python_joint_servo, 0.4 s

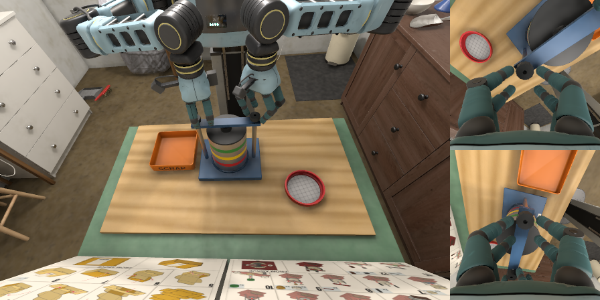R joints 92 28 -81 96 -87 100 56, 465 -70 1022, 0 0 -100, -97 -22 0, 33, tips 19 -24 131, 19 25 131, -19 24 131, -19 -24 131. L joints 92 30 -81 99 -86 100 -57, 454 78 1022, 0 0 -100, -60 -80 0, 33, tips 19 25 131, 19 -24 131, -19 -24 131, -19 24 131. Torso joints 688. Base. Camera 853 37 1404, -58 -9 -81, -3 100 -9
right.servo_j([1.607, 0.484, -1.410, 1.672, -1.522, 1.741, 0.970])
right.gripper.move(0.033)
right.move_thumb(0.019, -0.024, 0.131)
right.move_index(0.019, 0.025, 0.131)
right.move_middle(-0.019, 0.024, 0.131)
right.move_ring(-0.019, -0.024, 0.131)
left.servo_j([1.613, 0.524, -1.415, 1.736, -1.508, 1.738, -0.998])
left.gripper.move(0.033)
left.move_thumb(0.019, 0.025, 0.131)
left.move_index(0.019, -0.024, 0.131)
left.move_middle(-0.019, -0.024, 0.131)
left.move_ring(-0.019, 0.024, 0.131)
torso.move(0.688)
base.move(0.000, 0.000, 0.000)

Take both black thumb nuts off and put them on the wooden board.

right.servo_j([1.638, 0.476, -1.451, 1.596, -1.507, 1.715, 1.988])
left.servo_j([1.598, 0.516, -1.400, 1.667, -1.530, 1.751, -2.145])
left.move_index(0.019, -0.024, 0.132)
left.move_middle(-0.019, -0.025, 0.131)
